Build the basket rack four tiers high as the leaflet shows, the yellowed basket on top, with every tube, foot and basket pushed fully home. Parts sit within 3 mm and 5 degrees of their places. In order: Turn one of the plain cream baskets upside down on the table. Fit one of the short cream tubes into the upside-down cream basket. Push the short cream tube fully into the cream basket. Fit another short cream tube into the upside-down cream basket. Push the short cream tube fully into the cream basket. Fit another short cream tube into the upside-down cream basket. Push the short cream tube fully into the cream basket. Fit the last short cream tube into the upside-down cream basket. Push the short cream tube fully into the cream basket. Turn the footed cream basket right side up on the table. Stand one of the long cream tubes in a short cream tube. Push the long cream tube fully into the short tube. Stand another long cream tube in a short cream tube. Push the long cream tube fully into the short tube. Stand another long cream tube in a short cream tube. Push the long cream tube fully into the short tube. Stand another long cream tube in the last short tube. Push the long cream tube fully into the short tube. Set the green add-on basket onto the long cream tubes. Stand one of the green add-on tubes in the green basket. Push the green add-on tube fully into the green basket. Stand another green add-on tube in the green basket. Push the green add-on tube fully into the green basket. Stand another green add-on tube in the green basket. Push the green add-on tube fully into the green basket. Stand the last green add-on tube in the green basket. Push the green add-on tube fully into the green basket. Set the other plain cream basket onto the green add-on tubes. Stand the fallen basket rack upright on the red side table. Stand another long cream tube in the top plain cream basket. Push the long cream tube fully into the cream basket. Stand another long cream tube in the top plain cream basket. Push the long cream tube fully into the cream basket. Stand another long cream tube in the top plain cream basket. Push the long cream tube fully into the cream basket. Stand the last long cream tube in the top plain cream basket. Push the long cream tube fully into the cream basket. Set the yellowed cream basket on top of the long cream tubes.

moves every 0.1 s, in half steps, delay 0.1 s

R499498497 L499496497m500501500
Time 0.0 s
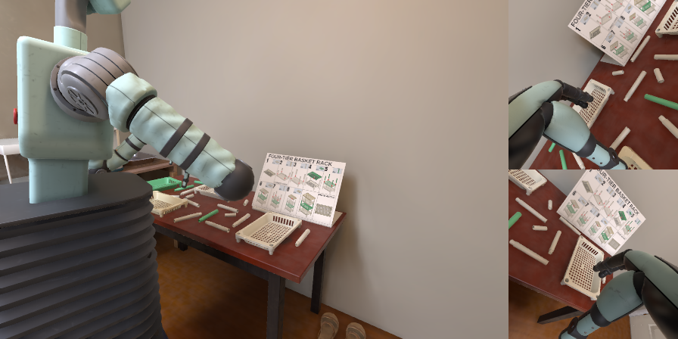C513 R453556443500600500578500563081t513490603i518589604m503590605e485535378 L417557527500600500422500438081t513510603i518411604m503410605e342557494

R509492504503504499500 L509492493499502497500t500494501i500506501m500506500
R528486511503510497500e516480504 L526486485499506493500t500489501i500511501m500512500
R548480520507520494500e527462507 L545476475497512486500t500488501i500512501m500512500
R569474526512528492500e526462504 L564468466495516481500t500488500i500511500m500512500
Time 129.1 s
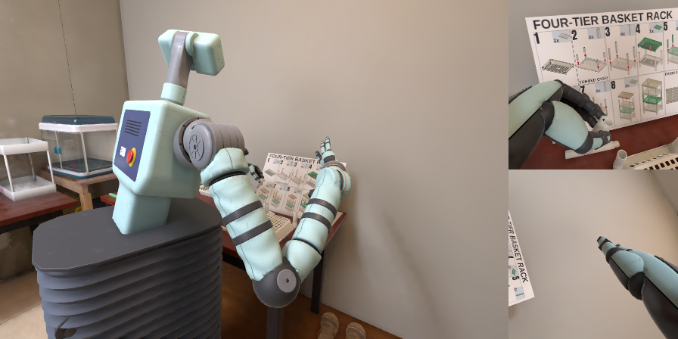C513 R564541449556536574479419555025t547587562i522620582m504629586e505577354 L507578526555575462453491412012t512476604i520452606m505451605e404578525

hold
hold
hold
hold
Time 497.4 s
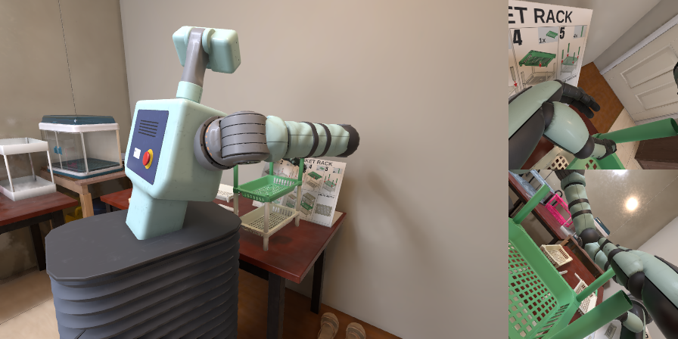C513 R539551501457588518419453534025t547587562i522620582m504629586e556517418 L548558511506520402418445483042t512488605i520433605m505434605e456548528

L497496497
hold
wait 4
R498496499
hold
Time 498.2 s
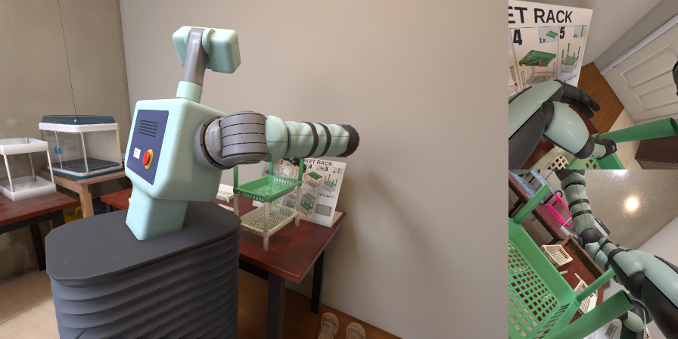C513 R540551501457588518419453534025t547587562i522620582m504629586e556517419 L548558511506521402418445483042t512488605i520433605m505434605e455548528

hold
hold
R507506494
R514516493
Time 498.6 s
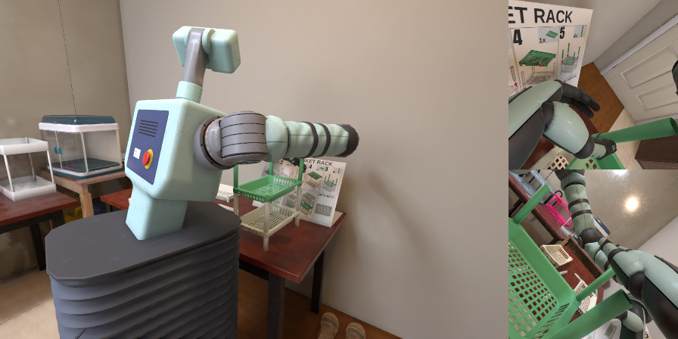C513 R540551501457588518419453534025t547587562i522620582m504629586e556517419 L548557511506521402418445483042t512488605i520433605m505434605e455548528

R509516493
R502512496
R499510497
R499512497502500501500
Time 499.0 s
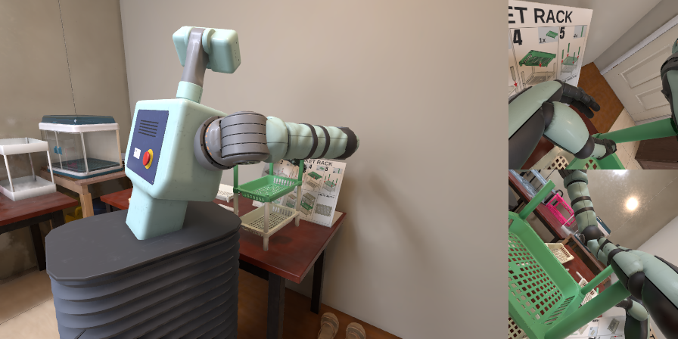C513 R542555501456588518419453534025t547587562i522620582m504629586e556519419 L548557511506521402418445483042t512488605i520433605m505434605e455548528

R497512497
R494514498499500502500
R496518498
R499520497
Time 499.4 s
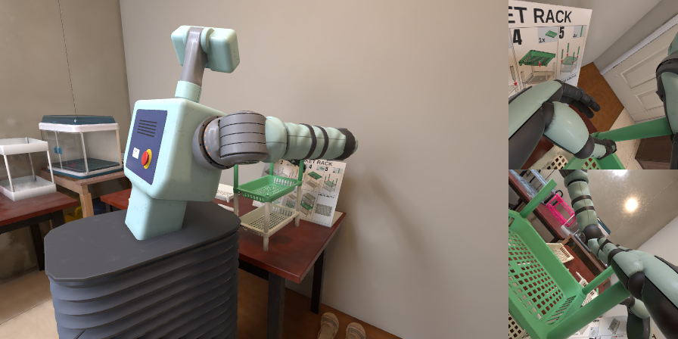C513 R542556500456588519419452534025t547587562i522620582m504629586e555520420 L548557511506521402418445483042t512488605i520433605m505434605e456548528

R499522497
R501522498498500504500
R498522495
R497522492
